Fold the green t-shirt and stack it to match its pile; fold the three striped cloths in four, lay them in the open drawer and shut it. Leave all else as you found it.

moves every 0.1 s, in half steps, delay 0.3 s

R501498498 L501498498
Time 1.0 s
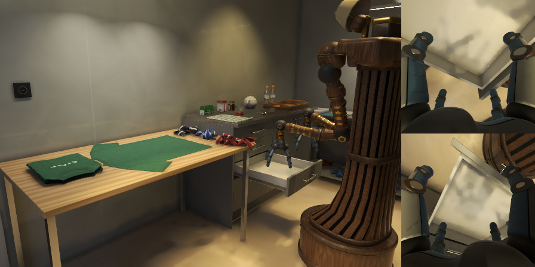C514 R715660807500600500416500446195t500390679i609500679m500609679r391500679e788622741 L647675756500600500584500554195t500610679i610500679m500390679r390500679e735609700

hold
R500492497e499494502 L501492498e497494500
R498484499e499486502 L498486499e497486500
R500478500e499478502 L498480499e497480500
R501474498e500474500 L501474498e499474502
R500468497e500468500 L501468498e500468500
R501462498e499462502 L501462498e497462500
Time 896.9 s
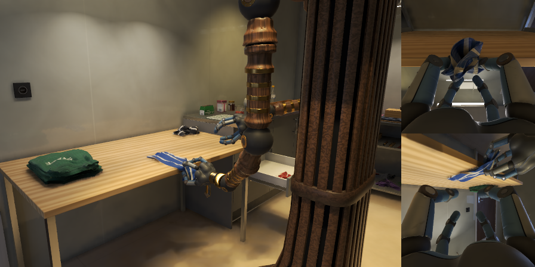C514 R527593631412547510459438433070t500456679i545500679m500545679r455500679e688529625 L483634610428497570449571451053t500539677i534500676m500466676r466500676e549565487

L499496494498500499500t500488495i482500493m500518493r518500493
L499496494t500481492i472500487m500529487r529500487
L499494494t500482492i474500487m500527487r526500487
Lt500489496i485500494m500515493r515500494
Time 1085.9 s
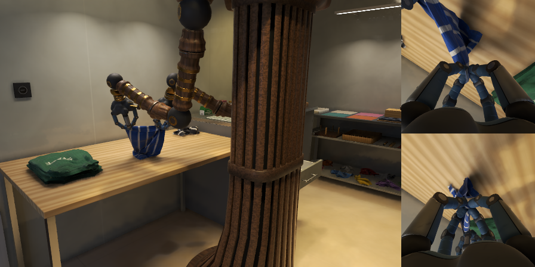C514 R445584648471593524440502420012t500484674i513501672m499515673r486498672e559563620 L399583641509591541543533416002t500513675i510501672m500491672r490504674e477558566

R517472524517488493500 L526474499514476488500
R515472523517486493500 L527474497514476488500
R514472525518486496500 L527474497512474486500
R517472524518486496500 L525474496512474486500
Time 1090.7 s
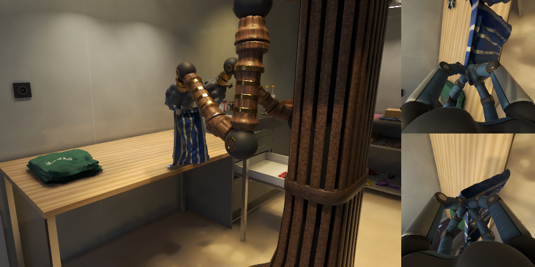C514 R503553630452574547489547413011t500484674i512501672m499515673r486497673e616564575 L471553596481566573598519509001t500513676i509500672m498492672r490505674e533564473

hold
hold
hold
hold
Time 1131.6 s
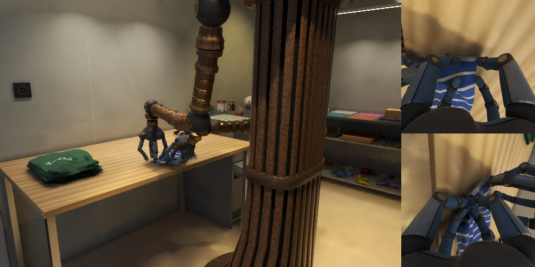C514 R460628619438572531495458590010t500484673i512499671m500513672r488499671e607564606 L434625630500600499406500466057t500538679i538500679m500461679r461500679e498559548

L502508501
L502508501
hold
hold
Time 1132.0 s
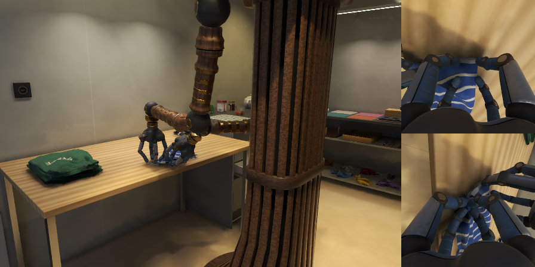C514 R460628619438572531495458590010t500484673i512499671m500514672r488499671e607564606 L434628630500600499406500466057t500538679i538500679m500461679r461500679e498559547

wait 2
L501500498
hold
L501500498
hold
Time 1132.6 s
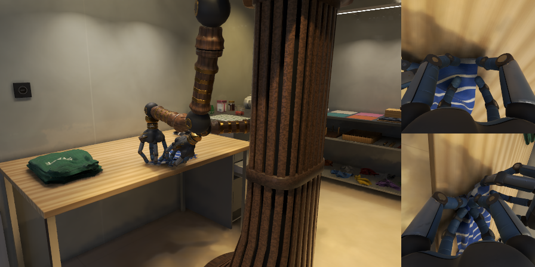C514 R460628619438572531495458590010t500484673i512499671m500514672r488499671e607564606 L434629630500600499406500466057t500538679i538500679m500461679r461500679e498559548

hold
hold
Li501500499m499500499
L501500498
L501502498
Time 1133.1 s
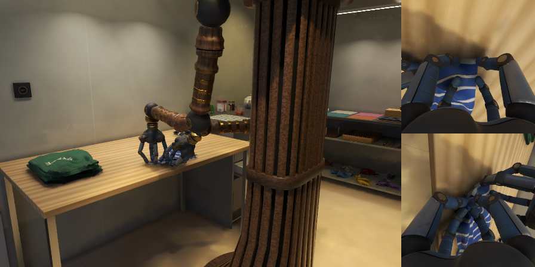C514 R460628619438572531495458590010t500484673i512499671m500514672r488499671e607564606 L434629630500600499406500466057t500538679i538500679m500461679r461500679e498559548

L501504498m500499500
Li501500501
hold
Li501501501
hold
Lt500497500i500501501m500500501r502500500
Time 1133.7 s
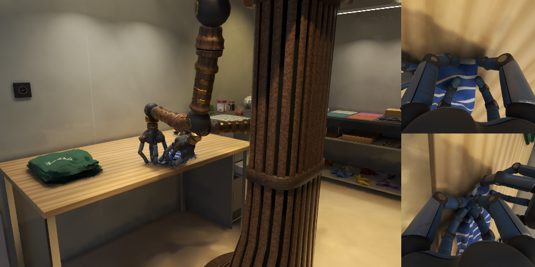C514 R460628619438572531495458590010t500484673i512499671m500514672r488499671e607564606 L434629630500600499406500466057t500538679i538500678m500461678r462500679e498559548

Lt500497499i498500500m500501500r503500499
L504502498t500489496i487500496m500513496r514500495
L505502496t500480490i472500487m500528487r529500486
L505502496t500472484i461500477m500540477r539500476
Lt500476486i466500478m500534478r534500478
L504498498t500485492i480500488m500520487r520500488
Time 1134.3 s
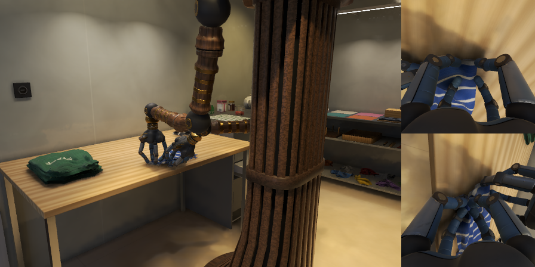C514 R460628619438572531495458590010t500484673i512499671m500514672r488499671e606564606 L434629630500600499406500466044t500531677i532500677m500467677r469500676e498559548

L505498496t500489495m500519489
L505498496t500488494i481500489m500520488r518497489
L505500496t500487493i480500487m500521486r519497487
L505500496t500485492i478500486m500522485r520497486
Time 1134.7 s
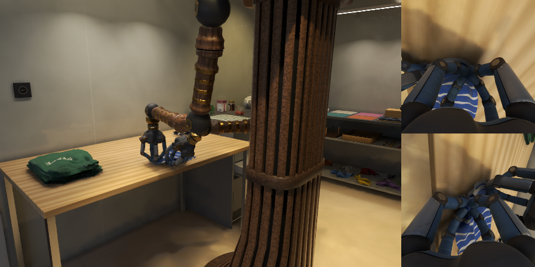C514 R460628619438572531495458590010t500484673i512499671m500513672r488499671e607564606 L435630630500600499406500466007t500513669i512500667m500487668r490503667e498559547

Lt500485491i478500485m500523484r521497485
L504498498t500484490i477500484m500524483r522497484
Lt500484489i476500483m500525482r523497483
L504500498t500483489
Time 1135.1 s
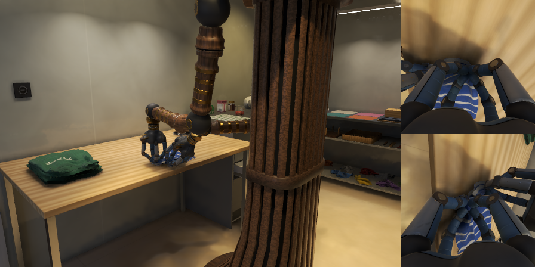C514 R460628619438572531495458590010t500484673i512499671m500513672r488499671e607564606 L436630629500600499406500466006t500513671i512500669m500487669r490503668e498559546

Lm500526482
Li475500482r524497482
Lt500483488
Lt500482488m500527481
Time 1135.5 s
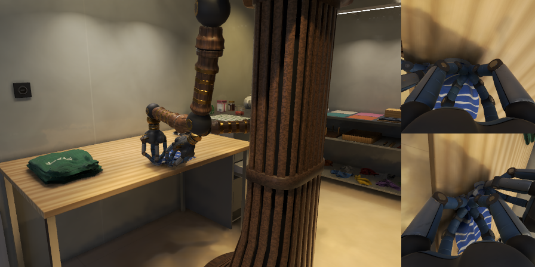C514 R460628619438572531495458590010t500484673i512499671m500513672r488499671e607564606 L436630629500600499406500466006t500513672i512500670m500487670r491502669e499559546

Li474500481m500527480
Lr525497481
Lt500481487
hold
Li473500480m500528479
hold
Lr526498480
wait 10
Le492500497
hold
Le486500492
hold
Le486500492
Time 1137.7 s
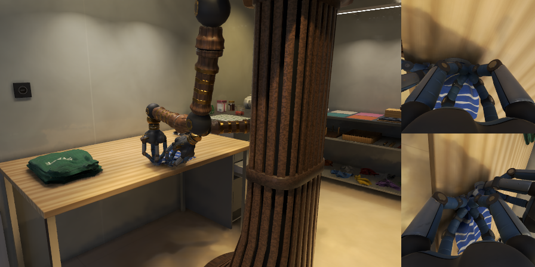C514 R460628619438572531495458590010t500484673i512499671m500513672r488499671e607564606 L436630629500600499406500466006t500513673i512500671m500487672r491503671e498560545

hold
Le484500491
hold
Lt500480486e486498492
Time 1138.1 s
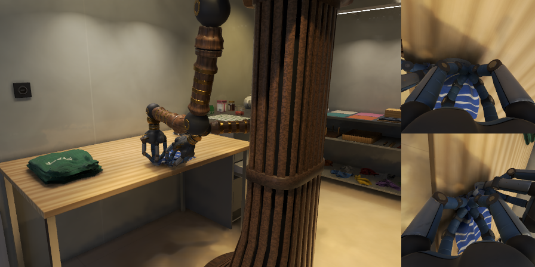C514 R460628619438572531495458590010t500484673i512499671m500513672r488499671e607564606 L436630629500600499406500466006t500513673i512500671m500487672r491503671e495560543

hold
Le485498494
hold
Le483500493
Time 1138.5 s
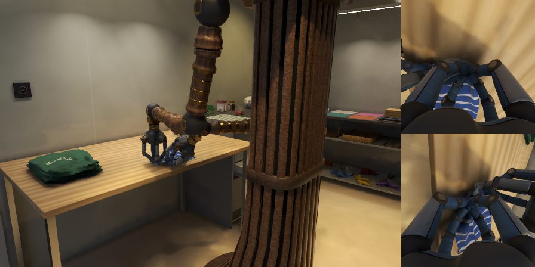C514 R460628619438572531495458590010t500484673i512499671m500513672r488499671e607564606 L436630629500600499406500466006t500513673i512500671m500487672r491502671e493560541

hold
Le483498493
hold
Le481498492
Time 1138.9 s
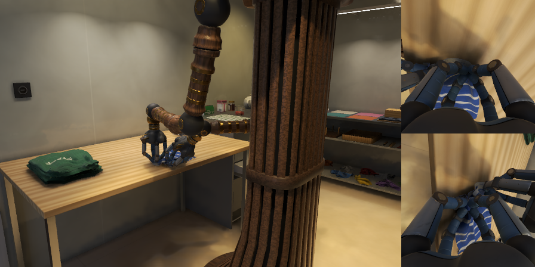C514 R460628619438572531495458590010t500484673i512499671m500513672r488499671e607564606 L436630629500600499406500466006t500513673i512500671m500487672r491502671e490560540

hold
Le481496492
Le477496491
Le479496492
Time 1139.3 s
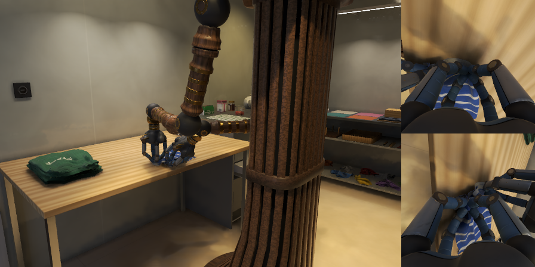C514 R460628619438572531495458590010t500484673i512499671m500513672r488499671e607564606 L436630629500600499406500466006t500513673i512500671m500487672r491502671e487560538

Le480496493
Le479494492
Le479494492
Le477494491
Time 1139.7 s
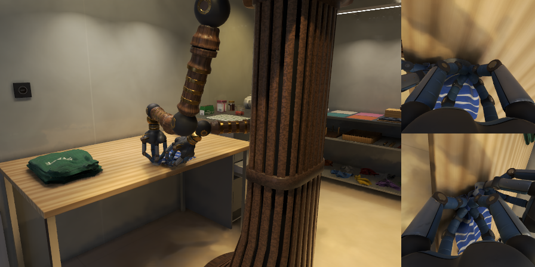C514 R460628619438572531495458590010t500484673i512499671m500514672r488499671e607564606 L436630629500600499406500466006t500513673i512500671m500487672r491502671e483559536

Le474494491
Le474494491
Le471492492
Le470490491
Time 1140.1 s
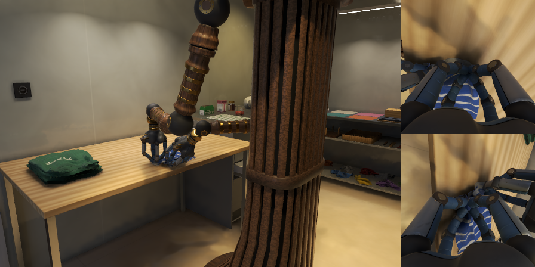C514 R460628619438572531495458590010t500484673i512499671m500514672r488499671e607564606 L436630629500600499406500466006t500513673i512500671m500487672r491502671e479558534

Le469490492
Le467490491
Le464488492
Le463484491
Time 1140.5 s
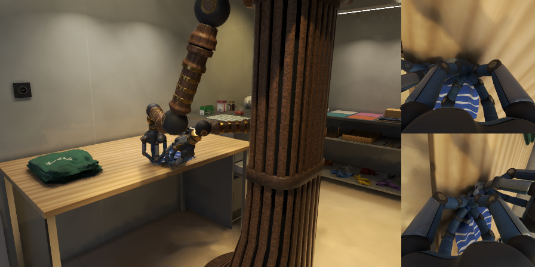C514 R460628619438572531495458590010t500484673i512499671m500513672r488499671e607564606 L436630629500600499406499466006t500513673i512500671m500487672r491502671e473557532

L500498500e461482492
Le460482494
Le459480493
Le456478493
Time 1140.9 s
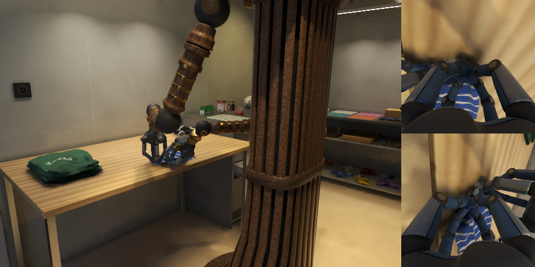C514 R460628619438572531495458590010t500484673i512499671m500513672r488499671e607564606 L436630629500600499406499466006t500513673i512500671m500487672r491502671e466554529

Le456476496
Le456476496
Le455472498
Le456470500
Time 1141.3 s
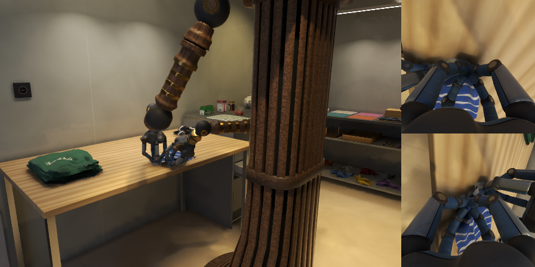C514 R460628619438572531495458590010t500484673i512499671m500513672r488499671e607564606 L436630629500600499406499466006t500513673i512500671m500487672r491502671e458550527

Le457468502
Le456468503
Le457466506
Le458464507
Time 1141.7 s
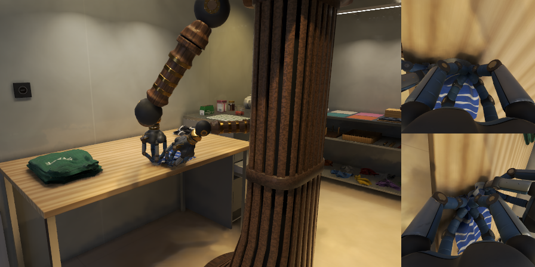C514 R460628619438572531495458590010t500484673i512499671m500513672r488499671e607564606 L436630629499600500406499466006t500513673i512500671m500487672r491502671e448545527

Le459462510
R503494502501496498500 L502492501500500497500e465466512
R505482503503488492500 L505478503497498493500e478476514
R505472506505484486500 L505466506495496489500e486484517
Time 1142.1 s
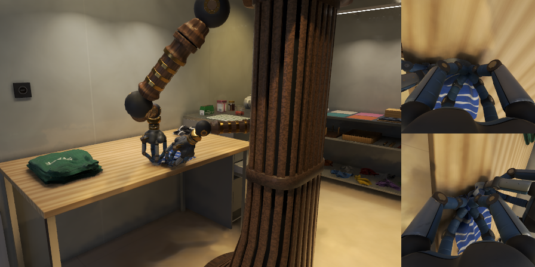C514 R459628619438572531495458590010t500484673i512499671m500513672r488499671e607564606 L436630629500600499406499466006t500513673i512500671m500487672r491502671e438537527

R504468508505482486500 L504460508495496487500
R506466509504484488500 L506460509495496487500
R508464513501490488500 L508460513495496489500
R510460517497496490500 L508460516496498492500i473500479
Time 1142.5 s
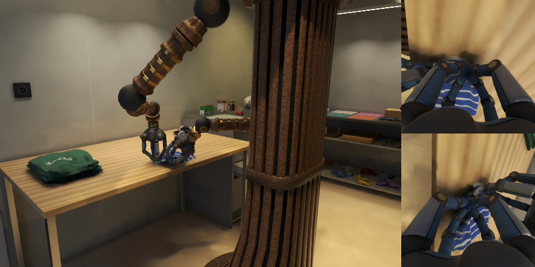C514 R460625620440575528486456589010t500484673i512499671m500514672r488499671e606564606 L437626630504600498407503464006t500513673i512500671m500487672r491502671e433532530

R512458518496498492500 L508458516496498492500
R510458517497498490500e487500505 L510458514497496490500
R510458517499498492500 L510460514497496490500
R510460517499498492500 L508460516496498492500
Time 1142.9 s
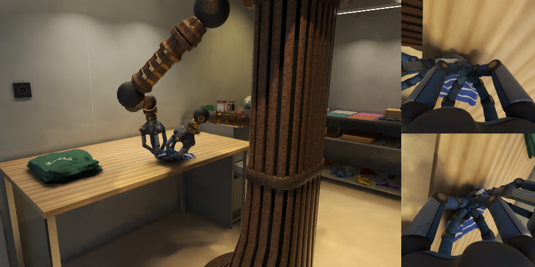C514 R461618622444579523475457587010t500484673i512499671m500514672r488499671e605564606 L438618632512599495408509462006t500513673i512500671m500487672r491502671e431529533

R511458520496498492500 L508458516496498492500
R509458519496498492500 L510458514499498492500m500529479
R510460517497498490500 L510460514499498492500
R510466514497498493500 L508466513497498493500
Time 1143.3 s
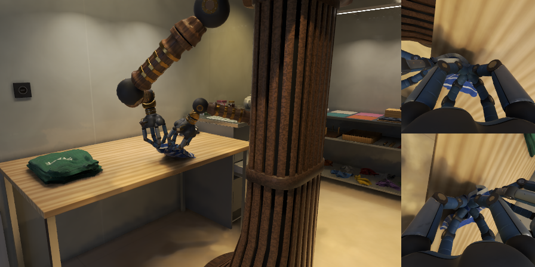C514 R464608626449584520470461587010t500484673i512499671m500514672r488499671e603564607 L440608636519598492410514459006t500513673i512500671m500487672r491502671e429526538

R504480508 L505480506498498496500r526497479
hold
R503500500501500498500
hold
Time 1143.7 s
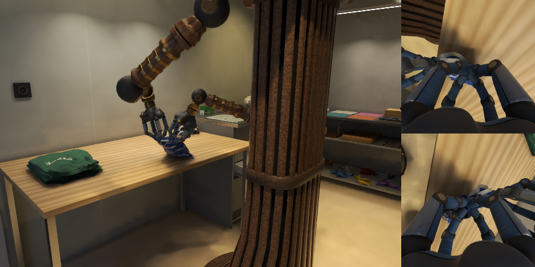C514 R466600630454587517467465588010t500484673i512499671m500514672r488499671e599564606 L442599639525596491412519457006t500513673i512500671m500487672r491503671e428523542

hold
hold
hold
hold
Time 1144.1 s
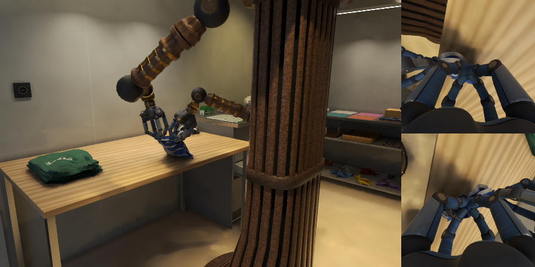C514 R466599630454587517466465587010t500484673i512499671m500514672r488499671e598564605 L442599639526596490412519457006t500513673i512500671m500487672r491503671e428523542

hold
Re494500488
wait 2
Re493500490
hold
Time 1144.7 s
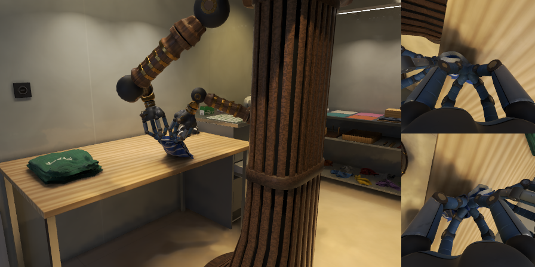C514 R466599630454587517466465588010t500484673i512499671m500514672r488499671e598564604 L442599639526596490412519457006t500513673i512500671m500487672r491503671e428523542

Re493500490
hold
hold
Re493500490
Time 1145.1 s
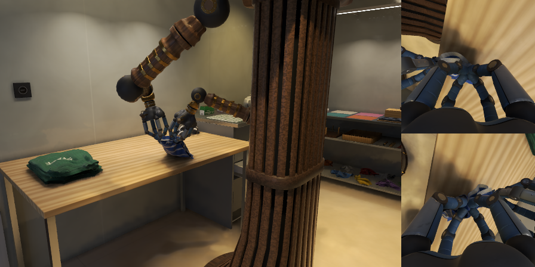C514 R466599630454587517466465587010t500484673i512499671m500514672r488499671e598564603 L442599639526596490412519457006t500513673i512500671m500487672r491503671e428523542

hold
hold
Re493500490
hold
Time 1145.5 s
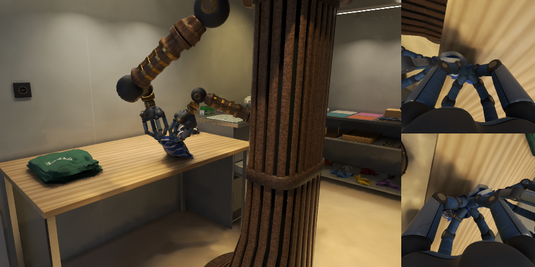C514 R466599630454587517466465588010t500484673i512499671m500514672r488499671e597565601 L442599639526596490412519457006t500513673i512500671m500487672r491503671e428523542

hold
Re493500493
hold
Re494500491
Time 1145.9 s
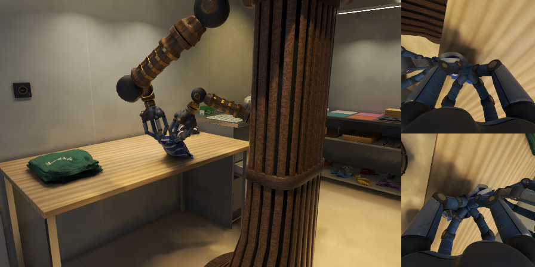C514 R466599631454587517466465587010t500484673i512499671m500514672r488499671e597565599 L442599639526596490412519457006t500513673i512500671m500487672r491503671e428523542

hold
hold
Re493500493
hold
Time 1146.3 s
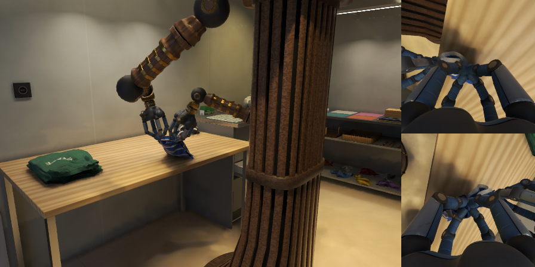C514 R466599630454587517466465587010t500484673i512499671m500514672r488499671e596565597 L442599639526596490412519457006t500513673i512500671m500487672r491503671e428523542

Re493500490
hold
Re493500493
hold
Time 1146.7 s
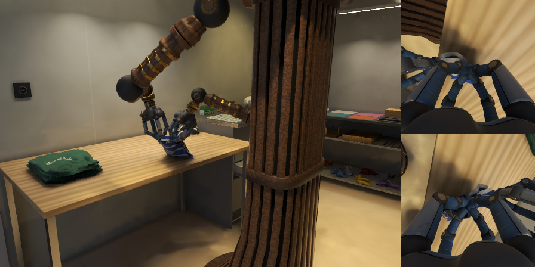C514 R466599631454587517466465588010t500484673i512499671m500514672r488499671e596565595 L442599639526596490412519457006t500513673i512500671m500487672r491503671e428523542

Re493498493
hold
Re493500490
hold
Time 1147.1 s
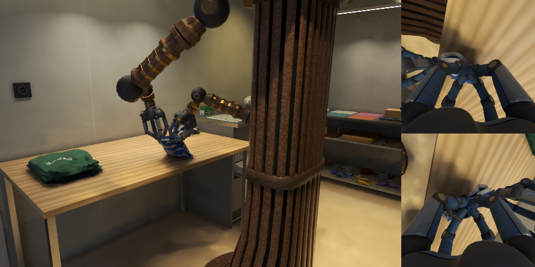C514 R466599630454587517466465587010t500484673i512499671m500514672r488499671e595565593 L442599639526596490412519457006t500513673i512500671m500487672r491503671e428523542

Re493498490
hold
Re493498490
Re490500486
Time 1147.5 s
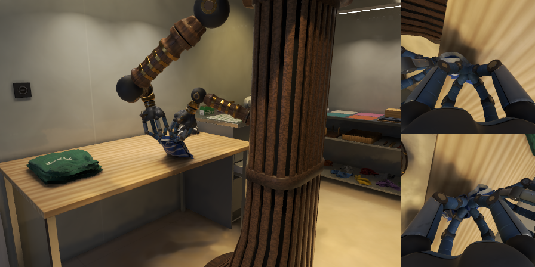C514 R466599630454587517466465587010t500484673i512499671m500514672r488499671e595564590 L442599639526596490412519457006t500513673i512500671m500487672r491503671e428523542

Re490498486
Re492498487
Re490498486
Re490498483
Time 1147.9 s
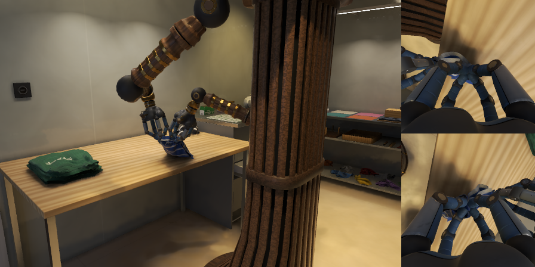C514 R466599630454587517466466588010t500484673i512499671m500514672r488499671e594564587 L442599639526596490412519457006t500513673i512500671m500487672r491503671e428523542

Re490496483
Re488496482
Re488496479
Re487494476
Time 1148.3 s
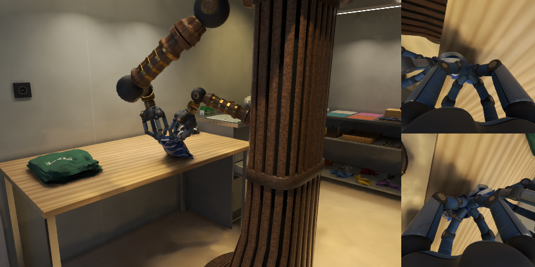C514 R466599630454587517466466588010t500484673i512499671m500514672r488499671e592563582 L442599639526596490412519457006t500513673i512500671m500487672r491503671e428523542

Re486494475
R508484506500496497500 L505484503500496497500e495490507
R513464516500490497500 L507466507498488496500e493488507
R516456526499486494500 L507456510499484494500
